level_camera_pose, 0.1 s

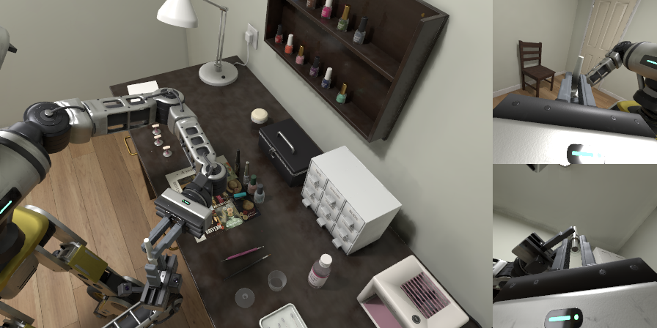R -152 646 298, 0 -100 0, -14 0 -99, 19. L -148 599 304, -49 -6 -87, -87 -1 50, 13. Camera 889, 4 75 66, 100 -5 0
R462662324500400500486500401019 L463650326451494413413499550013

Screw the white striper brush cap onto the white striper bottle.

R462662324500400500531500405000 L463650326448495415415498552000
